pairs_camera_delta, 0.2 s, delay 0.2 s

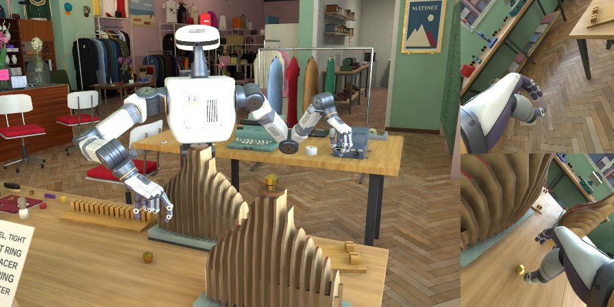R -234 189 1229, 2 97 26, 98 3 -18, 78, tips 15 0 124, 24 93 125, 7 93 125, -10 40 66, -21 39 59. L 456 -15 1712, 2 97 26, -65 -18 74, 23, tips 15 -28 124, 23 -66 126, 6 -66 125, -10 -40 66, -22 -39 60. Base. Camera 637, -1 -97 -26

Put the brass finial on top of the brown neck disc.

R: position x=-13 y=+63 z=+4 rotation rx=-0.5 ry=-1.4 rz=+0.1 grip=+1 thumb thumb_x=+0 thumb_y=+0 thumb_z=+0 index index_x=+0 index_y=+0 index_z=+0 middle middle_x=+0 middle_y=+0 middle_z=+0 little little_x=+0 little_y=+0 little_z=+0 | L: position x=+0 y=+0 z=+0 grip=+1 thumb thumb_x=+0 thumb_y=+1 thumb_z=+0 index index_x=-1 index_y=+0 index_z=+0 middle middle_x=+0 middle_y=+0 middle_z=+0 ring ring_x=+0 ring_y=+0 ring_z=+1 little little_x=+0 little_y=+0 little_z=+0 | base forward=+0 left=+0 turn_left=+0.0
